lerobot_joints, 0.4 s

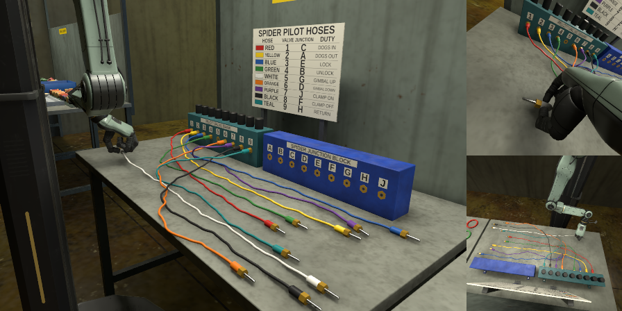R joints -100 -20 107 -35 -92 111, 155 272 31, -3 15 -99, 99 -13 -5, 3, tips 22 40 128, 25 70 130, 8 54 76, -14 51 68. Torso joints 813. Base. Camera 62 -1089 415, 36 89 -29, 93 -38 0
{"j1.pos": -100.5, "j2.pos": -19.5, "j3.pos": 107.3, "j4.pos": -34.9, "j5.pos": -91.8, "j6.pos": 110.7, "grip.pos": 3, "thumb_x.pos": 22.3, "thumb_y.pos": 39.7, "thumb_z.pos": 128.4, "index_x.pos": 24.6, "index_y.pos": 70.3, "index_z.pos": 130.4, "middle_x.pos": 8.0, "middle_y.pos": 53.9, "middle_z.pos": 76.4, "ring_x.pos": -13.6, "ring_y.pos": 50.9, "ring_z.pos": 68.0, "t1.pos": 813.3, "forward.pos": 0.0, "left.pos": 0.0, "turn_left.pos": 0.0}

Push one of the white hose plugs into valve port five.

{"j1.pos": -100.4, "j2.pos": -19.7, "j3.pos": 108.1, "j4.pos": -35.0, "j5.pos": -92.1, "j6.pos": 109.9, "grip.pos": 0, "thumb_x.pos": 23.4, "thumb_y.pos": 48.7, "thumb_z.pos": 124.4, "index_x.pos": 26.0, "index_y.pos": 61.5, "index_z.pos": 126.3, "middle_x.pos": 8.0, "middle_y.pos": 53.6, "middle_z.pos": 76.5, "ring_x.pos": -14.3, "ring_y.pos": 51.5, "ring_z.pos": 67.5, "t1.pos": 813.3, "forward.pos": 0.0, "left.pos": 0.0, "turn_left.pos": 0.0}
